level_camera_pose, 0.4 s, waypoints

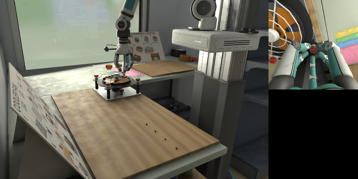R -60 304 1231, 0 100 0, 68 0 73, 32, tips 0 -25 147, 23 -6 147, 12 20 147, -16 18 147, -21 -10 147. Base. Camera 1243, 0 33 94, 100 -1 0
R485576558500600500568500573032t500500500i500500500m500500500r500500500l500500500 B500500500

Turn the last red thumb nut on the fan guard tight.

R485578558500600500566500575030t500502500i498499500m502499500r502500500l499503500
